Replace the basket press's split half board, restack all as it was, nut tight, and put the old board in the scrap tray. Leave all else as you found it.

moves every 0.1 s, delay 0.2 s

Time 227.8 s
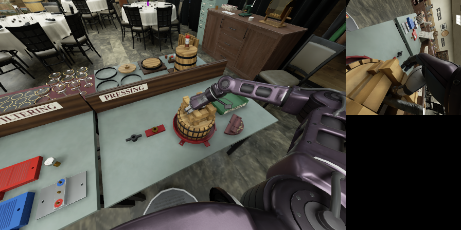C552 R525613347485592536409501459051t513507604i520570605m505570605r491535551l482534546e595556296 E486552

R488467499500502501500l500500501
R477475500498507500500i500501500l501500501
R465484501497512501500
R459497502496517502500r500499501e482490518
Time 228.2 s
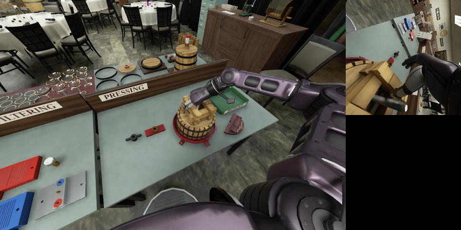C552 R523601347485592537408500461072t513497604i520581605m505581605r491535554l482533550e595550296 E486552

R460507502495519502500e480492519
R465514501494520502500
R469518500494520503500
R473520501495521503500
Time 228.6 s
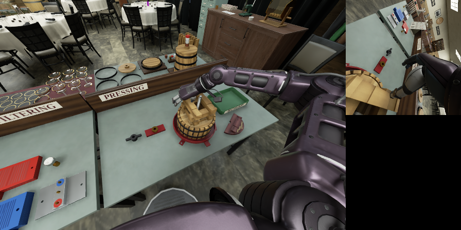C552 R510600348490593535402497479072t513497604i520582605m505581605r491534555l482533550e590547302 E486552

R475521501495521502500
R477522500494520502500
R479522500494520503500
R481522501495520503500
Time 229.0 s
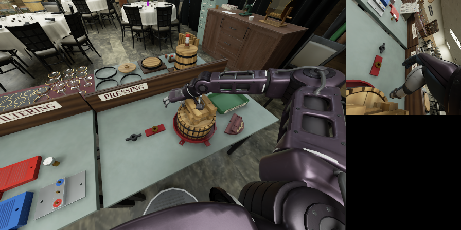C552 R500607348496595530400494506072t513497604i520582605m505581605r491534555l482533550e582546308 E486552

R482522501495521502500
R482522501495521502500
R482523501495521502500
R481523501495520503500
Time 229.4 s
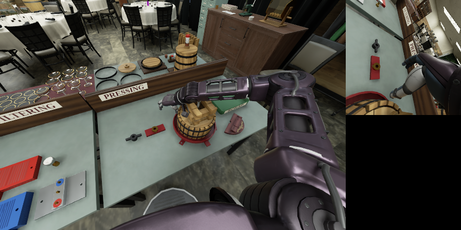C552 R492617348500598522407493535072t513497604i520582605m505581605r491534555l482533550e573555313 E486552

R481523500495520503500
R481523500495521503500
R481524500495521502500
R480526501495520502500
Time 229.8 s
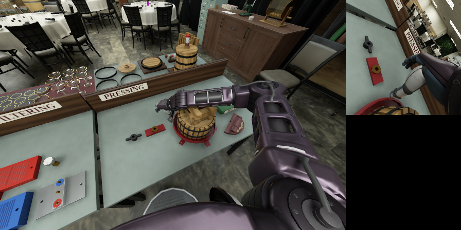C552 R486624349502599515417493556072t513497604i520582605m505581605r491534555l482533550e568563315 E486552

R480527501495520502500e471523502
R479531501495520502500e469524500
R479534501495520502500e467526498
R478540501495518502500e466530495
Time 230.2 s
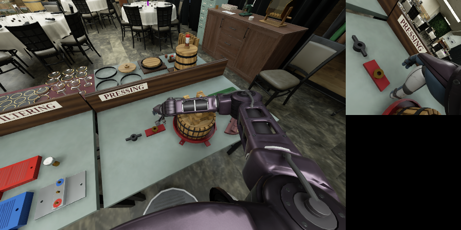C552 R479635349502600508435496576072t513497604i520582605m505581605r491534555l482533550e558573316 E486552

R478544501496516502500e465531492
R483542500498510501500e472527490
R489536499e480521491
R496521499e490511494
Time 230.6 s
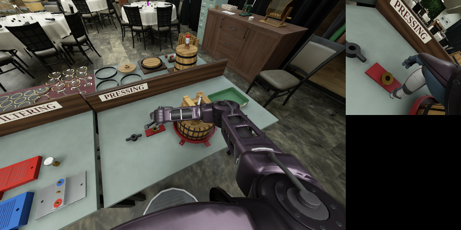C552 R470652350500600500458500591072t513497604i520582605m505581605r491534555l482533550e542586314 E486552

hold
hold
R499500499
hold
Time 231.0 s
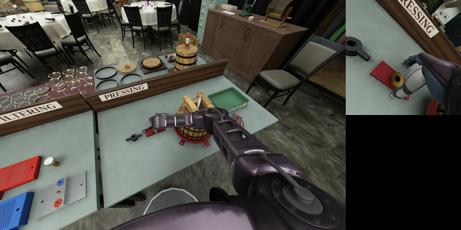C552 R469660350500600500459500591072t513497604i520582605m505581605r491534555l482533550e539589312 E486552

hold
R500499499
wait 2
R500509500500501500500t500506500i500494500m500494500
R501519501
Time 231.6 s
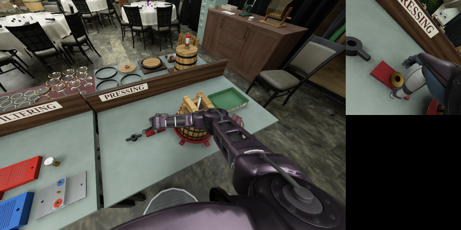C552 R469660350500600500459500591072t513497604i520582605m505581605r491534555l482533550e540589312 E486552

R500525501i500494500
R500520501t500505500i500494500m500495500
R499513499t500505500i500494500m500495500
Rt500505500i500494500m500495500
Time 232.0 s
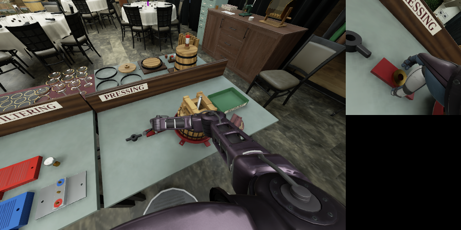C552 R469666350500600499460501592060t513503604i520575605m505576605r491534555l482533550e537593310 E486552

Rt500505500i500494500m500495500
Rt500505500i500494500m500495500
Rt500505500i500495500m500495500
Rt500499500i500500501m500495500
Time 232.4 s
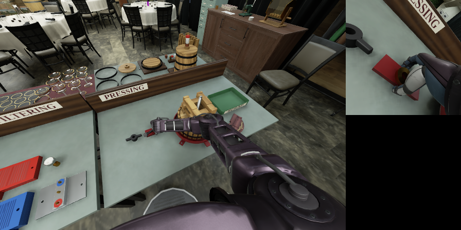C552 R469669350500600500460500592049t513507604i520569605m505570605r491534555l482533550e536594309 E486552

Rt500501500m501500500
Rt501514499i499493499m500495499r500500499l500500499
Rt502529494i499486497m500489497r500500497l500500498
Rt503537489i499481496m499483495
Rl501500498
Rt503536489i498480496m499482495r500500498l501500498
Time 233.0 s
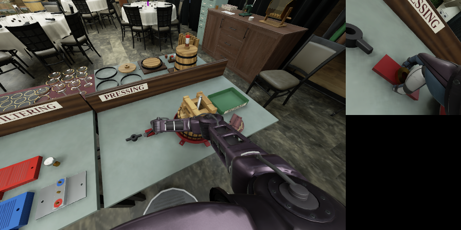C552 R469669350500600500460500592043t513510605i520566605m505566605r491534554l482533549e536594309 E486552

Rr500500498
Rr500500498l500500498
hold
R500492500r500500498l500500498
R500478499
R503461499e517480512
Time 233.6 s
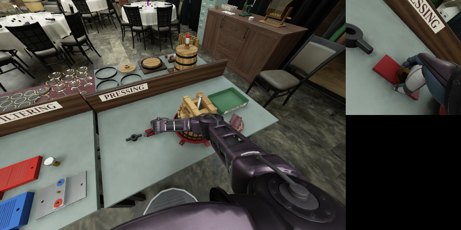C552 R469669350500600500460500591042t513511605i519566606m505566605r492533551l482533546e537594310 E486552

R509445497m500482494r500501498l500501499e526471515
R516436496e531467515
R519433496e533465512
R521435496e533465509
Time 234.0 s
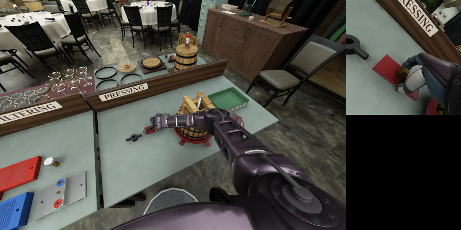C552 R471658350500600500460500592042t513511605i519566606m505566605r492534549l482533544e542588312 E486552

R523437496e532465506
R526438497r500501499l500501499e533466503
R528439498e534465500
R530440500500499500500e533466497
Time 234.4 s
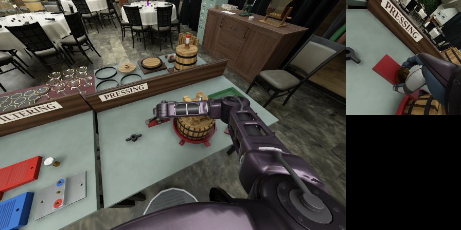C552 R479635349500600500460500592042t513511605i519566606m505566605r492534548l482534544e554576316 E486552

R531442501e533466494
R534444503e535467490
R537446505e534469487
R542449507e535473483
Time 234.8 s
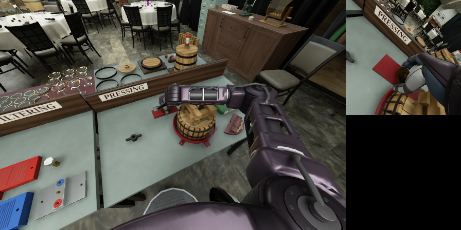C552 R490613349500600500459500591042t513511605i519565606m505566605r492535547l481535543e567564315 E486552

R545454508e535475480
R549460508
R553467508
R555480509
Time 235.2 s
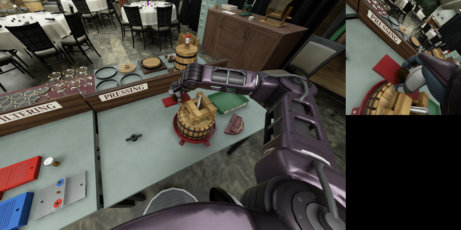C552 R508593352500600500459500591042t513511605i519565606m505566605r492535547l481535543e583552307 E486552

R555495510
R544509509
R528518506
R512517503
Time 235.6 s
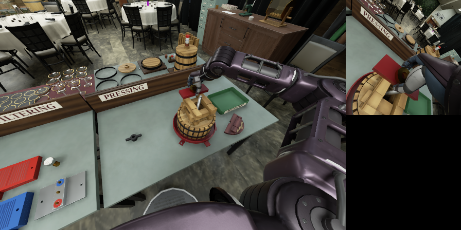C552 R526588356500600500459500591042t513511605i519566606m505566605r492535547l481535543e592551299 E486552

R502509500
hold
hold
hold
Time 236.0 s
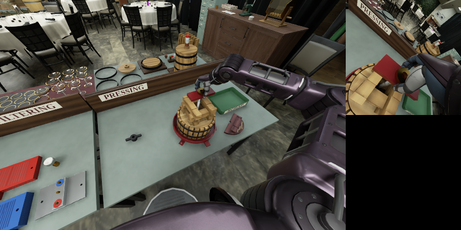C552 R533594358500600500459500591042t513511605i519565606m505566605r492535547l481535543e596553294 E486552

hold
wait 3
Rt502537488i499481496r500501500
hold
hold
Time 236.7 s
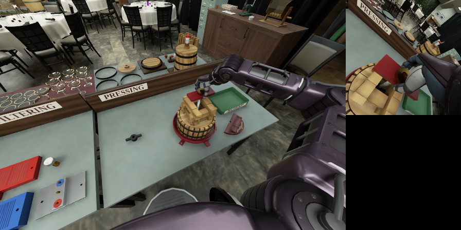C552 R533594358500600500459500591042t513511605i519565606m505566605r492535547l481535543e596553295 E486552

R499502498500499499500
R499509498500499498500
R499514499500499498500
R500515499
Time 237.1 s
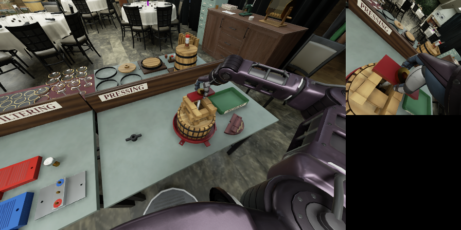C552 R533596358501600500458501591042t512511605i520565606m505566605r492536547l481535543e596553295 E486552

R500515499
R500515498
R499514498
R499512498
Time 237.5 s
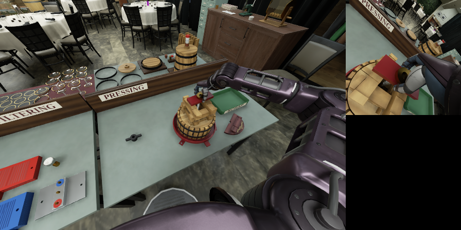C552 R533603358502600500458501591042t512511605i520565606m505566605r492536547l481535543e595556295 E486552

R499507498
hold
Rt504537488
hold
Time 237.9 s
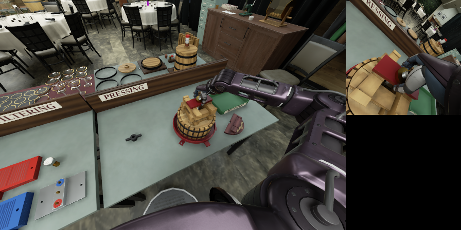C552 R534607358502600500458501591042t512511605i520565606m505566605r492536547l481535543e595557295 E486552

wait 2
R499499498499500501500t503529493i499486497m499486496
Rt501510499i500495499m500495499
R499499499t500499500i500501500m500501500
Rt500497500i500503500m500503500
R499499499500500500500t500495499i500505500m500505500
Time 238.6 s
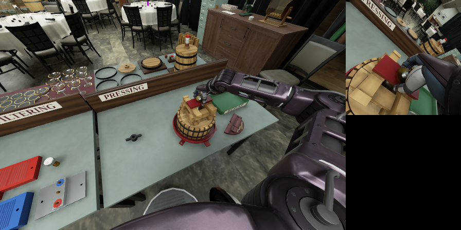C552 R534607358501600499458501591043t512510605i520566606m505567605r492536547l481535543e595557295 E486552

Rt501487499i500514500m500514500r500500503l500499503
Rt501490500i500510500m500510500r500499503
Rt501495500m500505500r500498506l501498505
R499500499t500501500i499500499l500500503
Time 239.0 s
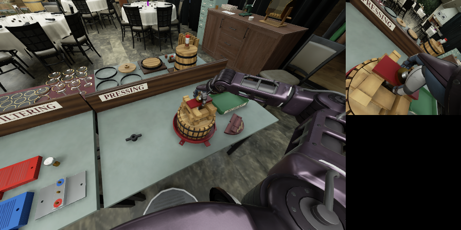C552 R534607358501600499458501591061t512502604i521576606m505576606r492536548l481534544e596557295 E486552

R499501499r500500503
Rr500500502l500500501
Rt500501500r500500502l500500501
Rl501499502
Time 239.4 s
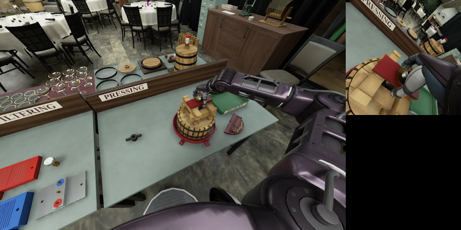C552 R534607358501600499458501591065t513500604i520578605m505578606r492534553l481534548e595557295 E486552

hold
hold
R499487499
R499473499501500499500e501488500
R498462499
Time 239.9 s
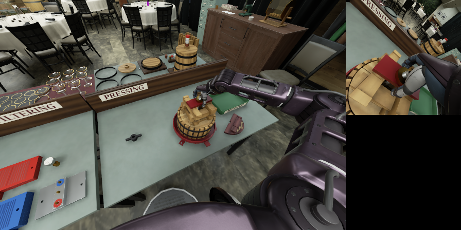C552 R534606358501600499458501591064t513501604i520578605m505578606r492534555l482533550e595557295 E486552

R496460498
R484465496
R470472493
R454486489
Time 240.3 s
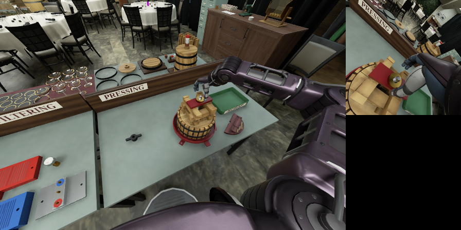C552 R532592358501600500458501591064t513501604i520578605m505578606r492534555l482533550e595552296 E486552

R446500487
R443513486
R445523487e465506527
R448529487500501500500e465510524
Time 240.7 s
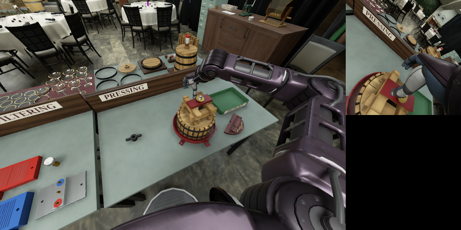C552 R514591354502600500458501591064t513501604i520578605m505578606r492534555l482533550e585552306 E486552

R450533488e462506523
R452536488e462511520
R453538488e459515518
R454538488500500501500e460523514
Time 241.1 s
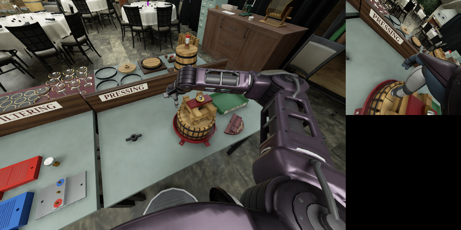C552 R495603349502600500459501591064t513501604i520578605m505578606r492534555l482533550e571555315 E486552

R453538488e456524512
R452537488
R452535488501501501500
R452534488
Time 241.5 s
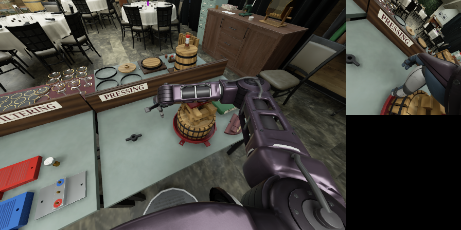C552 R480616346501600499459501591064t513501604i520578605m505578606r492534555l482533550e559561319 E486552

R451535487
R451536487e450524495
R453537488e451523491
R456540489e453524487
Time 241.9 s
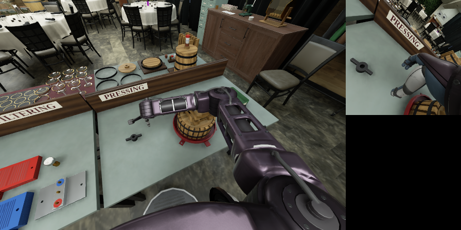C552 R459631341501600500460501592064t513501604i520578605m505578606r492534555l482533550e536573319 E486552

R458542489e455528482
R462544490e458531477
R466545491500501501500
R477541494
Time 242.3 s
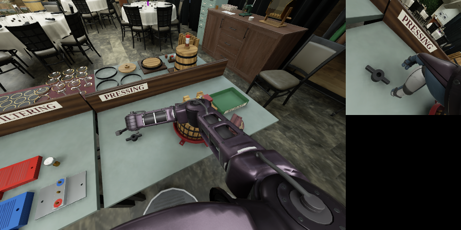C552 R443646337501600500460501592064t513501604i520578605m505578606r492534555l482533550e519583313 E486552

R487531496e483523479
R496518499501500500500e494516487
hold
hold
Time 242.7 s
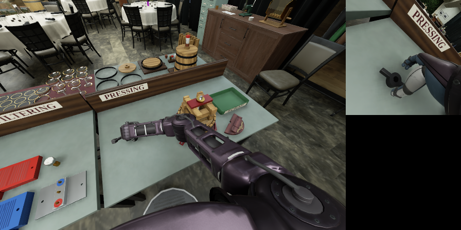C552 R437659335500600499461501592064t513501604i520578605m505578606r492534555l482533550e510592305 E486552

hold
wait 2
R501508500t500506500i500493500m500495499e499507494
R501517501500501500500e496514488
R501522500t500506500m500495500
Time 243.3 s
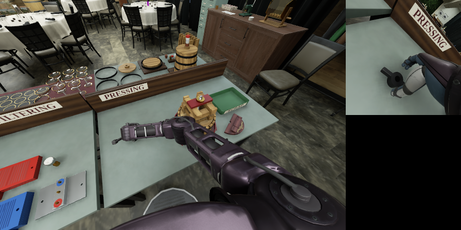C552 R437659336500600500461500592064t513501604i520578605m505578606r492534555l482533550e510593305 E486552

R500519500t500505500i500494500m500495500
R500511500t500505500i500494500m500495500
Rt500505500i500494500m500495500
Rt500505500i500495500m500495500
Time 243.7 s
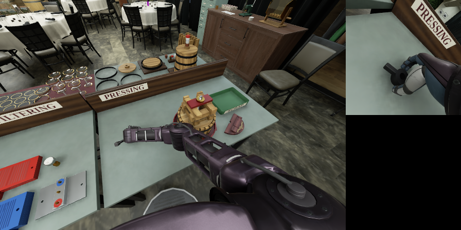C552 R437667336500600499461501592049t513508604i520569605m505571605r492534555l482533550e509597301 E486552

Rt500504500i500496500m500495500
Rt500504500i500496500m500495500
Rt500499500i500496500m500495500
Ri500496500m500496500
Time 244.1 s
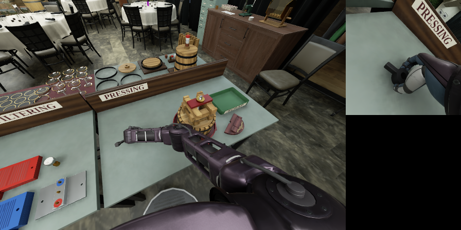C552 R437667336500600500461500592038t513512604i519563605m505564605r492534555l482533550e508597300 E486552

Ri500496500m500496500
Ri500501500m500496500
Rm500496500
Rt500502500i500499500m501500500
Rt500512499i500494500m500496499r500500499l500500499
Rt501517498i500491499m500494498r500500497l500500498
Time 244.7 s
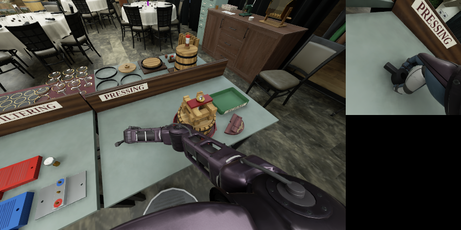C552 R437667336500600500461500592036t513511604i520561605m505559605r492534555l482533550e508597300 E486552

Rt501514498i499493499
Rt501516497i499492498m499492497l501500498
Rt502518496i499491497r500500498l501501498
Rt502519496m500491497r500500498
R500493499t502522495i499488497m500489496r500500498l500500498
